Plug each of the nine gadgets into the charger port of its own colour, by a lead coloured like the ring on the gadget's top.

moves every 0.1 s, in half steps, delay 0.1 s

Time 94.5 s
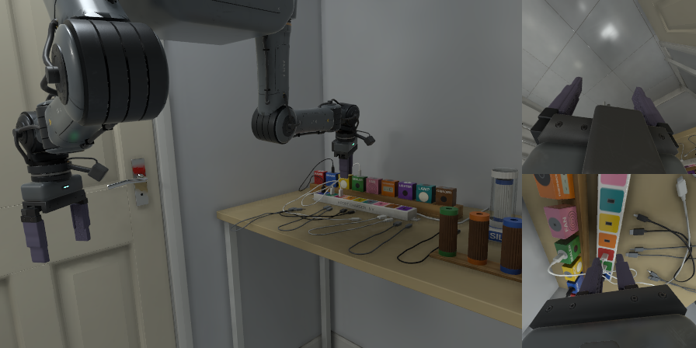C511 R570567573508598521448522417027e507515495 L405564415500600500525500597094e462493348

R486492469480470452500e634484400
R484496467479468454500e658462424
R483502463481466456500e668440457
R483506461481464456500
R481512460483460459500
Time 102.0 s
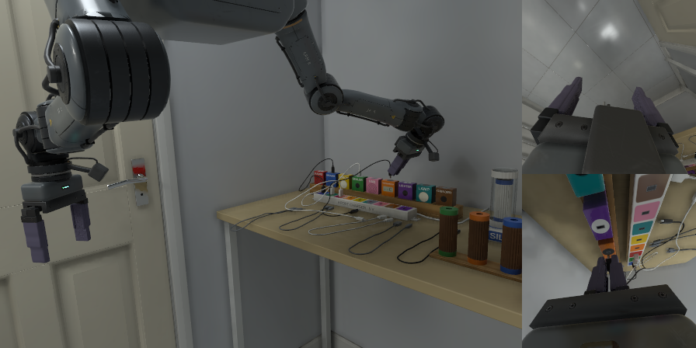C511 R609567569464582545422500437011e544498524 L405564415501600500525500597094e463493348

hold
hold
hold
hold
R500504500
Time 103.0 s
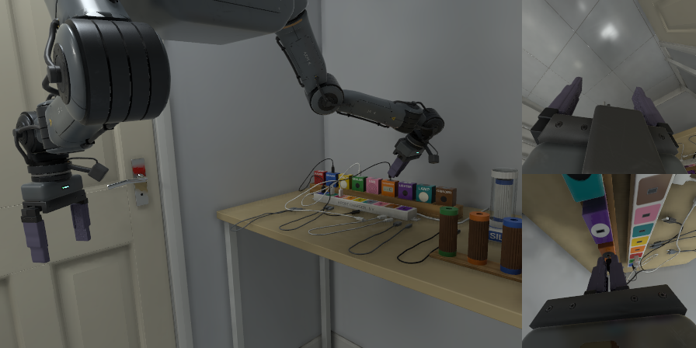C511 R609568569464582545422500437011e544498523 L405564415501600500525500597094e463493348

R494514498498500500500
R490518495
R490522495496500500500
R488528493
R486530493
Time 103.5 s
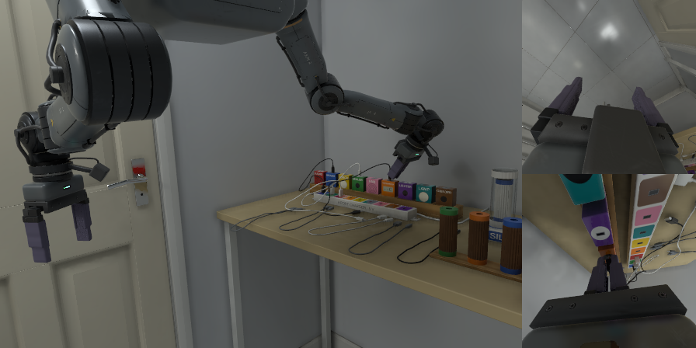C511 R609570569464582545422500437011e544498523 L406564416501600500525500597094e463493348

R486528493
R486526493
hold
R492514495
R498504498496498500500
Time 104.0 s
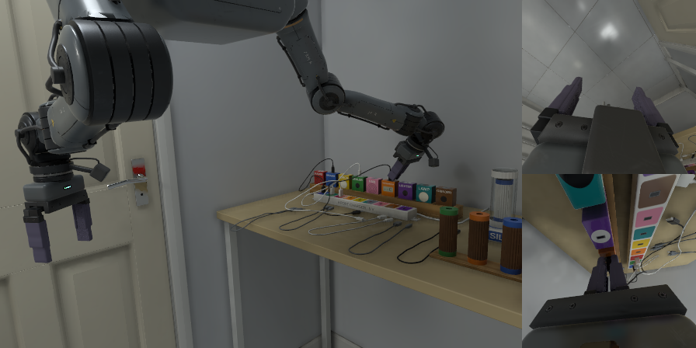C511 R609571569464582545422500438011e545498523 L406564416501600500525500597094e463493348

R498502500498498500500
hold
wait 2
R498502500500500500516
hold
hold
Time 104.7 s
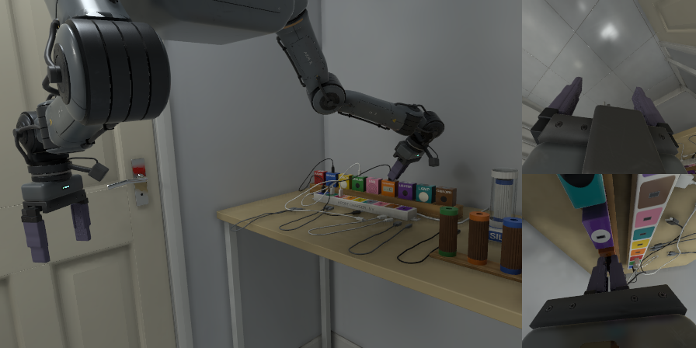C511 R609571569464582545422500437011e546497523 L405564415501600500525500597094e463493348

hold
hold
hold
R502500500
hold
R504486494
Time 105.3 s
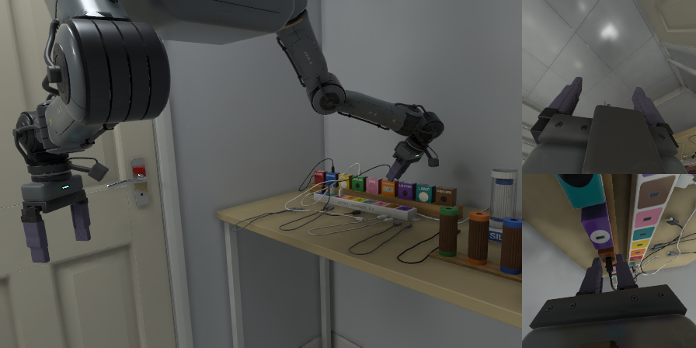C511 R609571569464582544422500437027e546497523 L405564415501600500525500597094e463493348

R507462486
R506448476495498488500
R492446469488496469500
R474456470483494455500
R458470475480494450500
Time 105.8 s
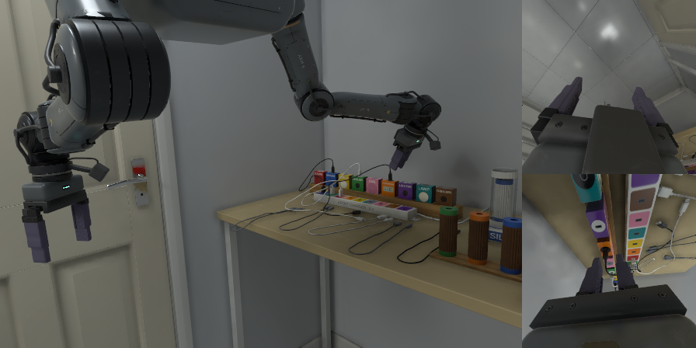C511 R609560563477589539424508435027e537502522 L405564415501600500525500597094e463493348

R450480476478496450500
R444488474478498450500
R440494471477498456500
R440500471477500464500
R446502474476500468500
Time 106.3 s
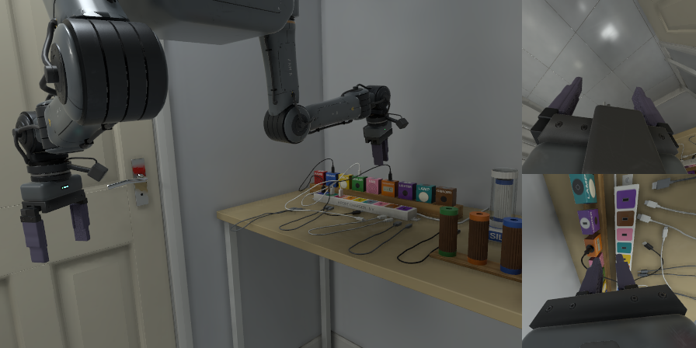C511 R594555556518597518434526429027e516515493 L405564415500600500525500597094e462493348

R444510474476500472500
R442516471474502476500
R440524469468502477500
R436538467462502477500e622448503
R438554465458502479500e583466544
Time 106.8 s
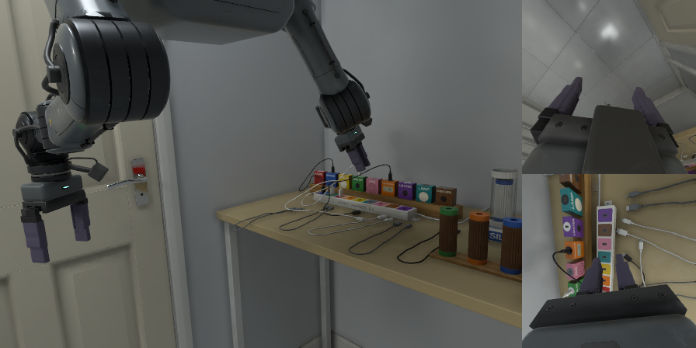C511 R578559549542590493440522423027e546507463 L405564415501600500525500597094e463493348

R444572468455500483500
R456580473457498485500
R471582480465498489500
R483578487476498494500
R493564491488500497500
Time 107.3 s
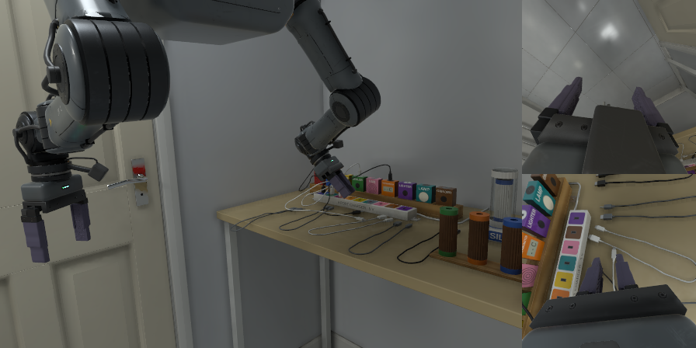C511 R566579542555575463443502418027e555504479 L405564415501600500525500597094e463493348

R498544496
R502520498
R500506500
R500500500
hold
R506502496
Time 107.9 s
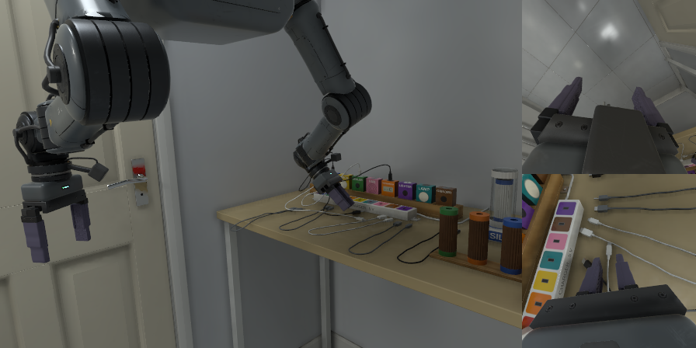C511 R566587541556573461442500418027e551506483 L405564415501600500525500597094e463493348

R521510488498502496500
R532518478496504494500
R530520478496506496500
R521522484496504496500
R513520491
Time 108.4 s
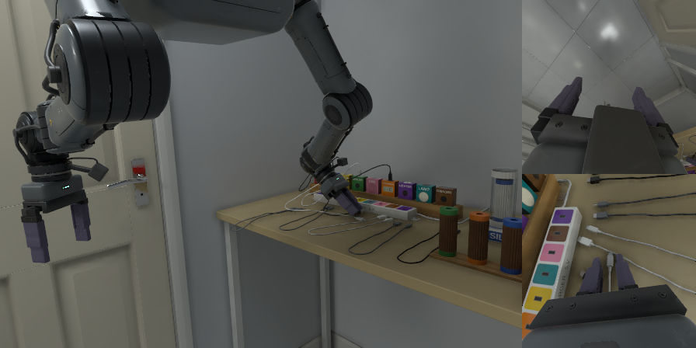C511 R572591537557570457440500420027e552506483 L405564415501600500525500597094e463493348

R506516494500500500500
R502508496
hold
hold
R500500500500500500473
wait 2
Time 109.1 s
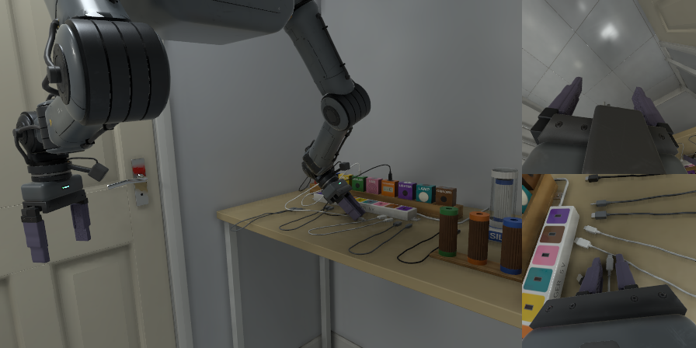C511 R573593535557570457440500420027e551507484 L405564415501600500525500597094e463493348

hold
hold
hold
R500492502
R493468510
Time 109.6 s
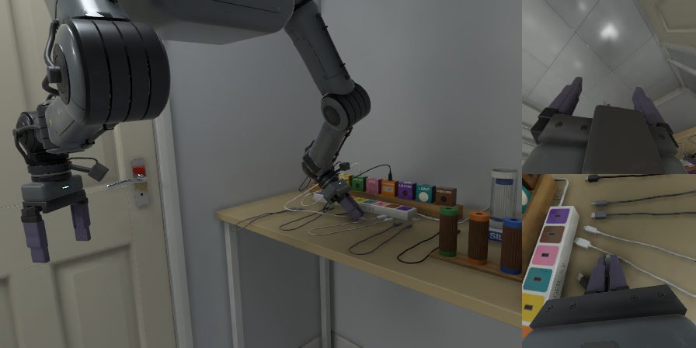C511 R573593535557570457440500420011e551507484 L405564415501600500525500597094e463493348

R489444517504504506500
R488428525515512519500
R490422531524520530500
R491426535529524534500
R493432542531524536500
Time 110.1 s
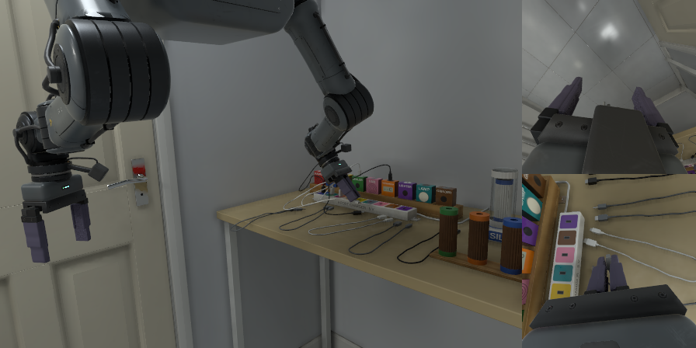C511 R570578541544581460433499425011e550507477 L405564415501600500525500597094e463493348

R494438546533524535500
R494444550533524535500
R494450556536524533500
R493454564538522531500
R493460570538518529500
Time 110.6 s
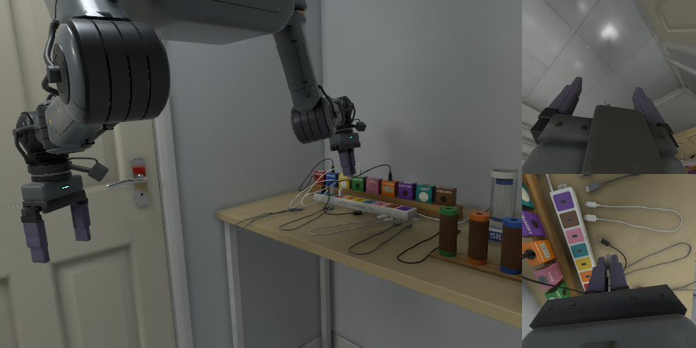C511 R568562554506599484419495442011e528515481 L405564415500600500525500597094e463493348

R490466577540516527500
R489472587540512525500
R489476595540506523500
R490482604541500519500
R490486608539496517500
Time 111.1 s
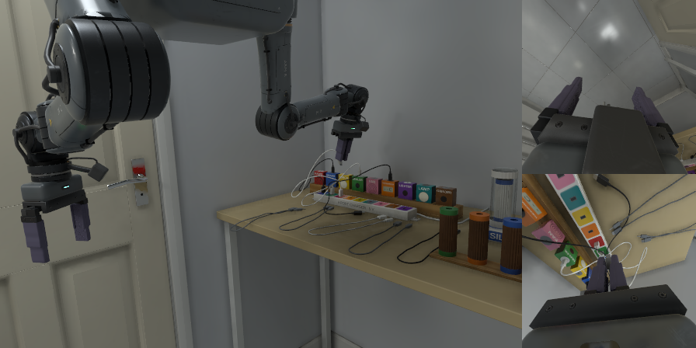C511 R566553576480595522414493450011e508512507 L405564415500600500525500597094e463493348

R488490609537492517500
R488494609535490515500
R489498612531486512500
R487504613525486512500
R489510616517490507500
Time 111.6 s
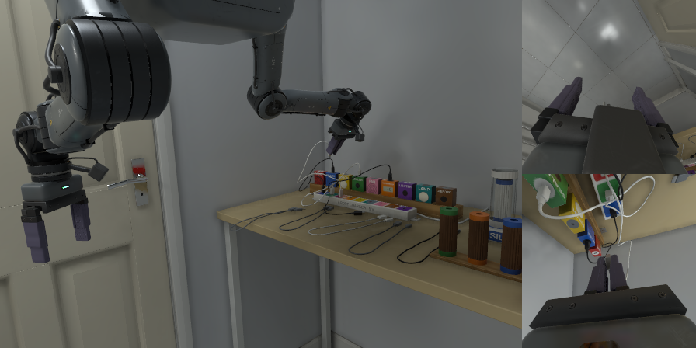C511 R562551606462578549419498441011e505497535 L405564415501600500525500597094e463493348

R488524605510494503500
R490550575504498500500
R492568546
R497564518
R500548502
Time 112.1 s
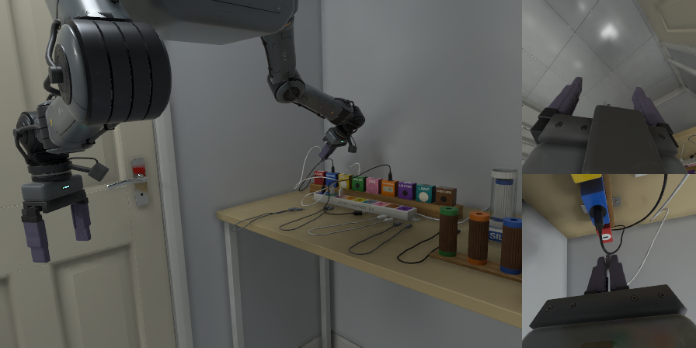C511 R559560631456571554423500437011e521488544 L405564415501600500525500597094e463493348

R500526496
R500510496
R500502498500500500500
hold
hold
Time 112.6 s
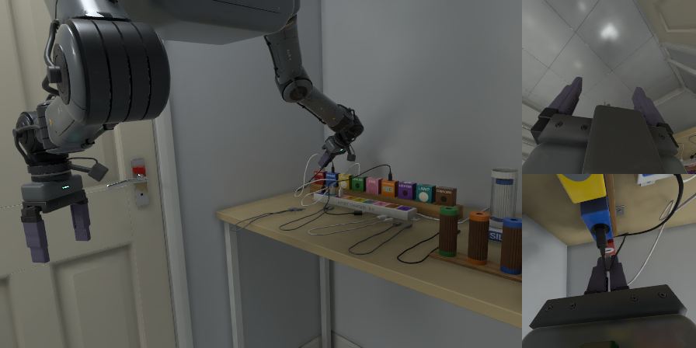C511 R559567631456572554422500437011e525488543 L405564415501600500525500597094e463493348

hold
hold
hold
R500506500
R498510500
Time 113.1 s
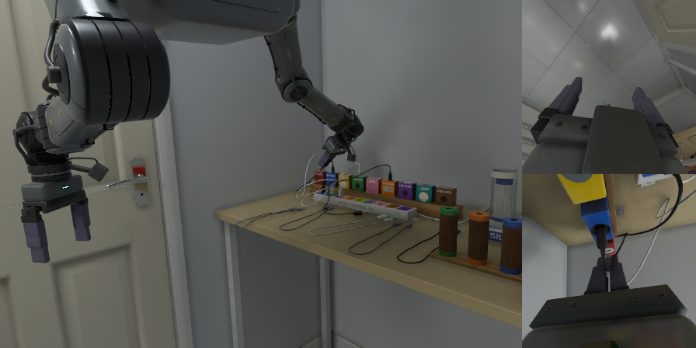C511 R559567631456572554422500437011e525488543 L405564415501600500525500597094e463493348

R498510500e510494505
R500508500
R500508500
R498512498498500500500
hold
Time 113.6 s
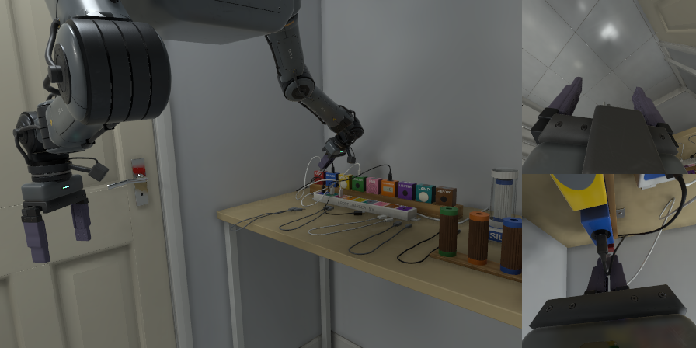C511 R559569631456572554422500437011e527487544 L405564415501600500525500597094e463493348

hold
hold
R494514494498500500500
R493520491496502500500
R491522489
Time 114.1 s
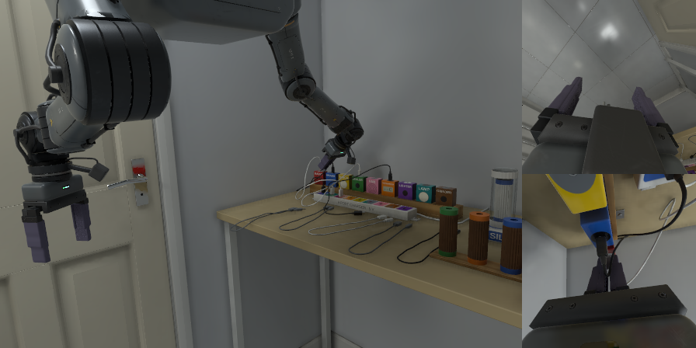C511 R558570631456571554422500437011e528487544 L405564416501600500525500597094e463493348

R491522489496500500500
R491524489
R491526489
R489526487494500498500
R491524489
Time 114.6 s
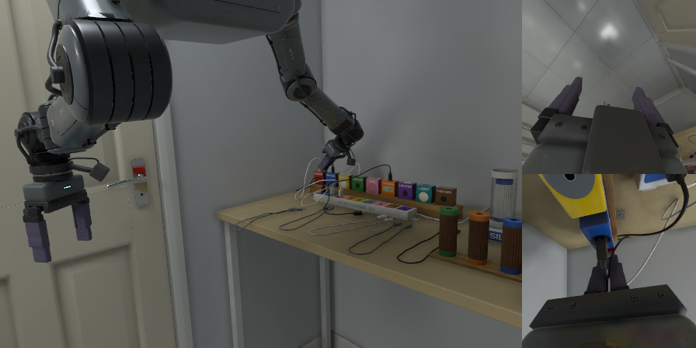C511 R558570631456571555422500437011e528487543 L405564416501600500525500597094e463493348

R494514494496500500500
R500504498498498500500
R500502498
hold
hold
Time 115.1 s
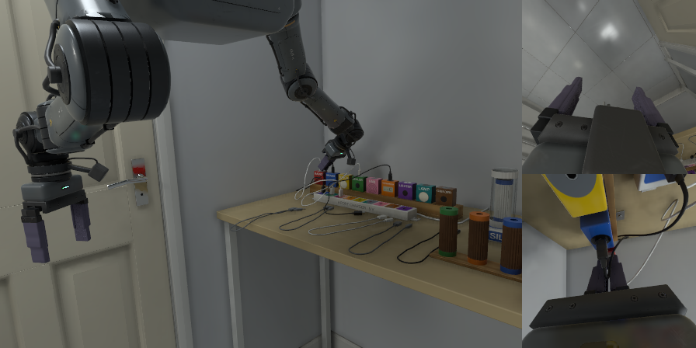C511 R558570631456572554422499437011e529487543 L405564415501600500525500597094e463493348

R500502498500500500516
hold
hold
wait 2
R500500500
hold
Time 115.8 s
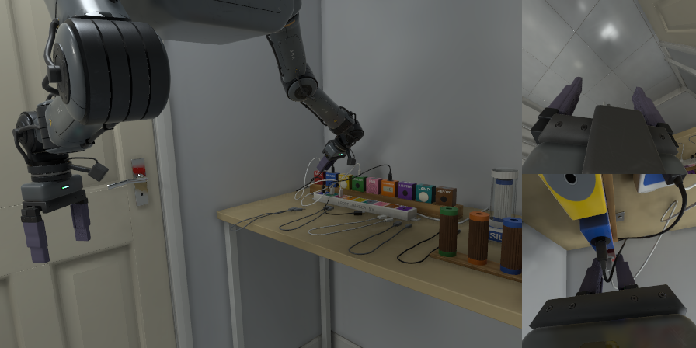C511 R558571631456572554422499437027e529487543 L405564415501600500525500597094e463493348

hold
R505488492
R511464481
R511442463
R504428444
R497428434500496494500
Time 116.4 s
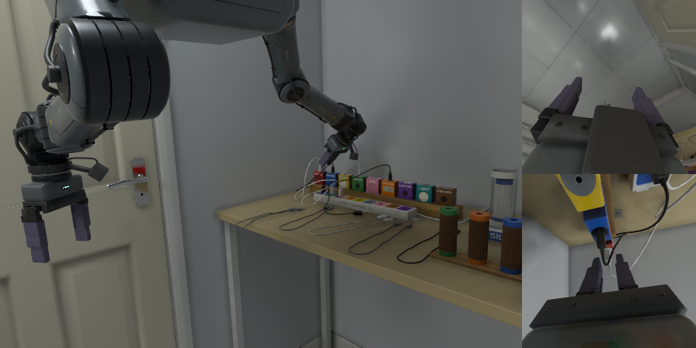C511 R561563627456572554422500437027e520489543 L405564415501600500525500597094e463493348

R489444433500486480500
R485462439499476466500
R484478445499468458500
R486486449500466454500
R486490451498466454500
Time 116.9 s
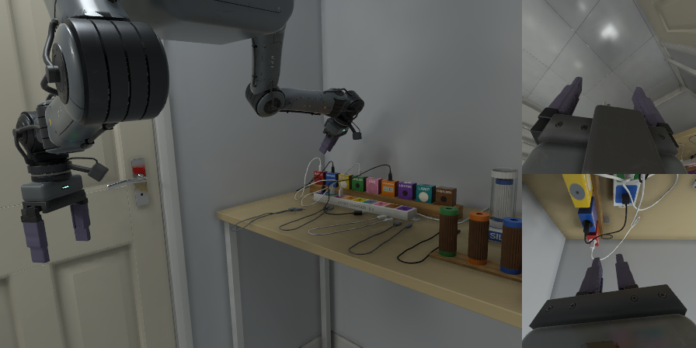C511 R558549610466581548435516426027e502498533 L405564415500600500525500597094e463493348

R486492453498466454500
R488494453496466454500
R488496453496466454500
R488498453496466454500
R488498451494466453500
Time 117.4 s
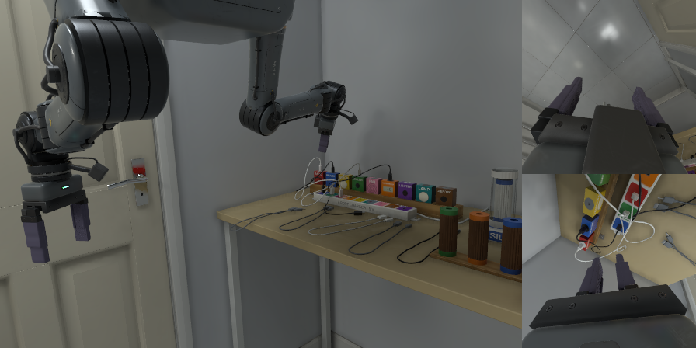C511 R554547597492592538474535410027e500511509 L405564415501600500525500597094e463493348

R488500451494466453500
R488502451491468455500
R486504449491468455500
R486506447489466455500
R486510443487464457500
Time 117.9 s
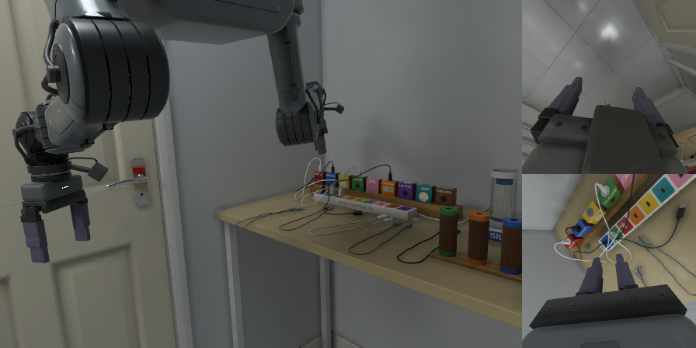C511 R550547583522592534518530406027e525515477 L405564415501600500525500597094e463493348

R484516441487464461500
R483522435485464463500
R481532428483462467500
R482546426480460476500
R479562428479462486500
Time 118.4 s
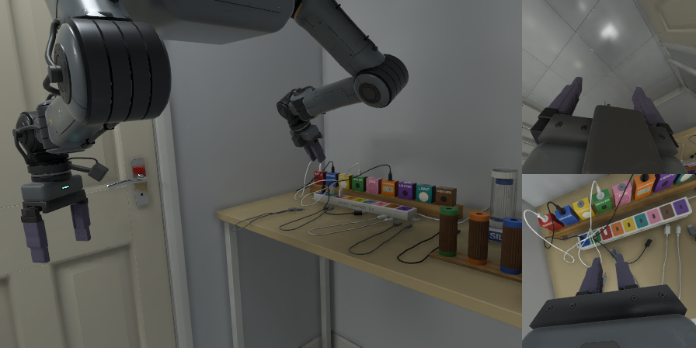C511 R546552565544583533556503417027e572491472 L405564415501600500525500597094e463493348

R481578432482464501500e526468496
R484588443487466513500e505488466
R489592455492472519500
R494584471496480520500
R501564490499488514500
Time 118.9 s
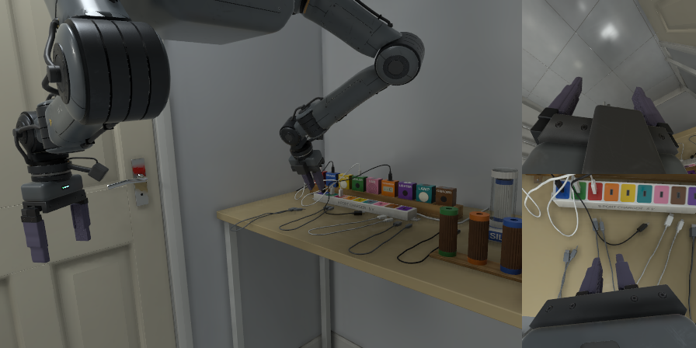C511 R541574547531589534580495440027e579481471 L405564415501600500525500597094e463493348

R502542498499494508500
R500518502
hold
R500500502
R500500500
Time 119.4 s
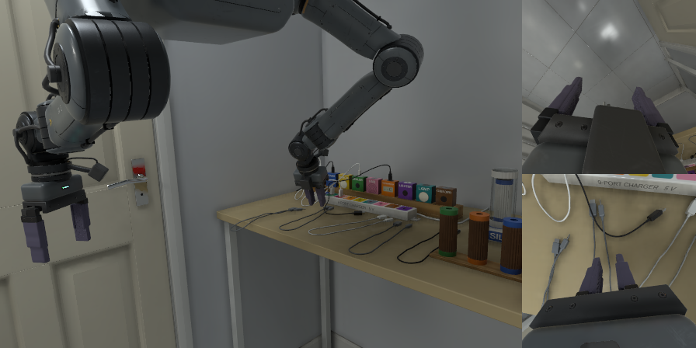C511 R541584546523591535584500445027e578483470 L405564415501600500525500597094e463493348

R500506502
R501518510
R503530516e485520511
R505536518e483522513
R505536516500498500500e487520515
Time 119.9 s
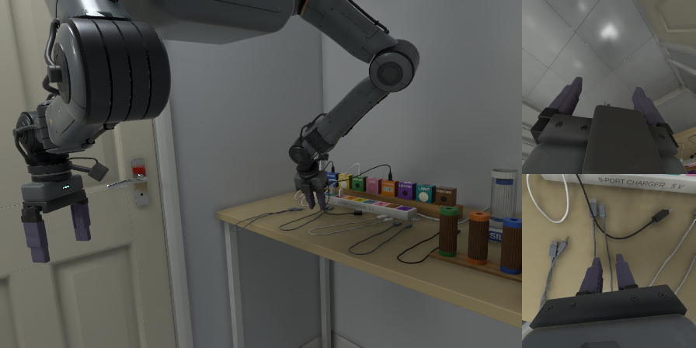C511 R542589548523591535584500445027e576485471 L405564415501600500525500597094e463493348

R505528512
R506520506
R504514504
R502508504
R500502502
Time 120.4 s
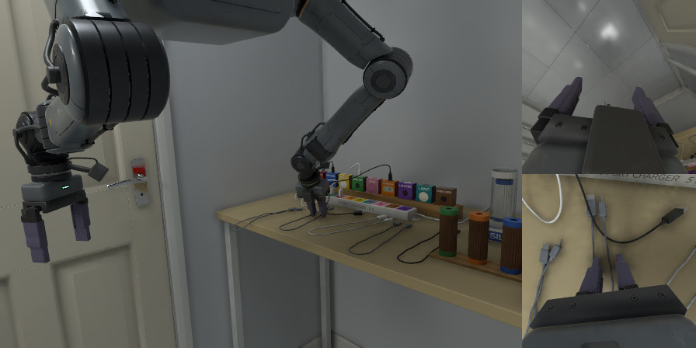C511 R543595551523591535584500446027e574489475 L405564415501600500525500597094e463493348

hold
hold
R500500500500500500473
hold
hold
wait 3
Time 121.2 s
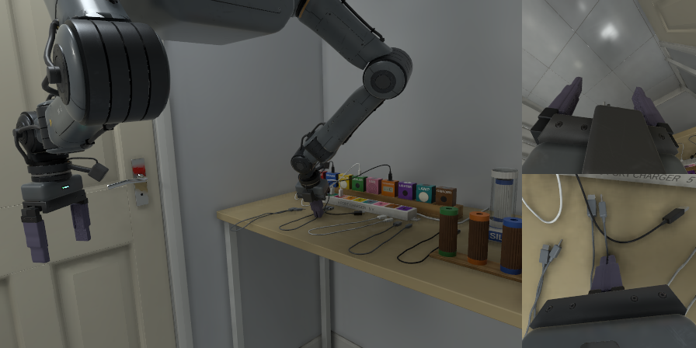C511 R543595551523591535584500446000e573489475 L405564415501600500525500597094e463493348

R500498500500502500500
R498490498
R492482493500504500500
R491478485500506500500
R487474481500506500500
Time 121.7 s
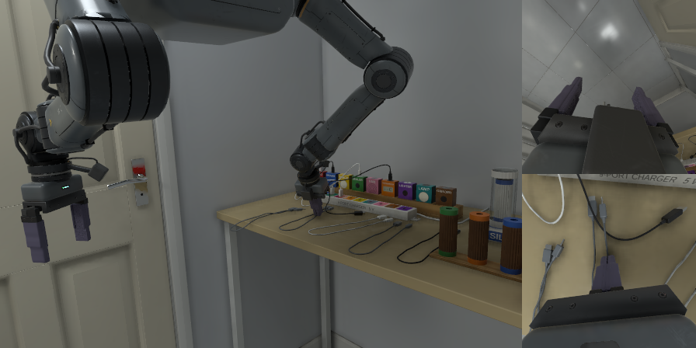C511 R542593550523591535583500444000e574489474 L405564415501600500525500597094e463493348

R487466481500508500500
R486460479500510500500
R484460475500512500500
R480468468500512500500
R479486464500514500500
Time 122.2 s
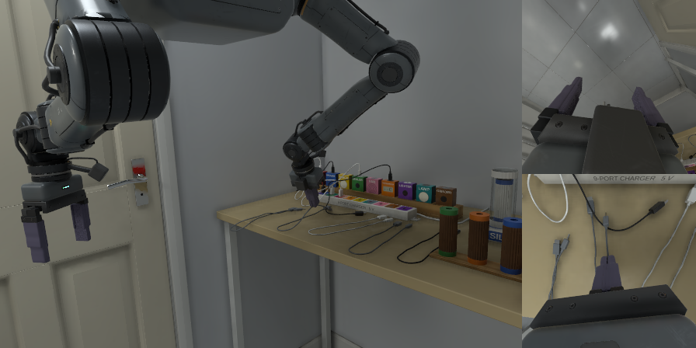C511 R538583544526591533578500438000e576486469 L405564415501600500525500597094e463493348

R479506464500516500500
R477524464500516500500e492512519
R479536466500514500500e486518521
R482540471500510498500e485520519
R488538477500508500500e485520513
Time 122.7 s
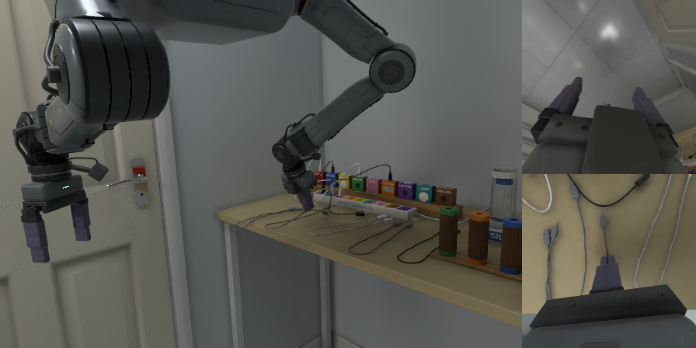C511 R533586535530591529569500427000e575487473 L405564415500600500525500597094e463493348

R493530483500508500500e486516505
R497522488500506500500e488512501
R495518490500504500500e488510499
R496514494500504500500e492508499
R498508496e496504500
